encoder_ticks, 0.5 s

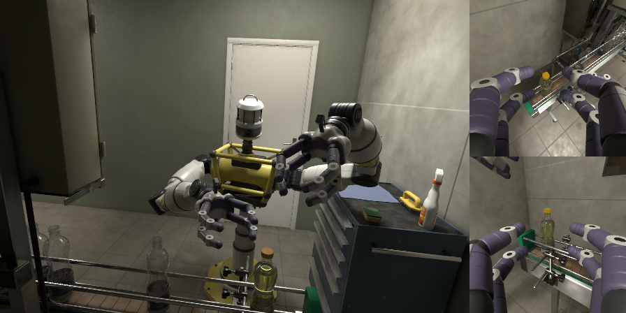R joints 78 4 -55 80 -146 35 -61, 965 253 200, 68 73 -2, 73 -68 0, 95, tips 30 -61 235, 29 60 235, -29 61 234, -29 -60 235. L joints 123 44 -82 67 -84 70 -85, 974 424 387, 76 -32 -57, -39 -92 0, 59, tips 29 43 234, 29 -42 235, -29 -43 235, -29 43 235. Torso joints 366. Camera 1649 486 632, -91 -33 -25, -36 93 6
2939,2093,1417,2957,384,2447,1354,95,30,-61,235,29,60,235,-29,61,234,-29,-60,235,3451,2544,1111,2808,1098,2845,1079,59,29,43,234,29,-42,235,-29,-43,235,-29,43,235,366

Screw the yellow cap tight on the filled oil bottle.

2940,2094,1416,2955,388,2445,1351,96,30,-61,234,29,61,234,-29,61,234,-29,-61,235,3452,2545,1112,2810,1098,2847,1079,59,29,43,234,29,-42,234,-29,-43,235,-29,42,235,366
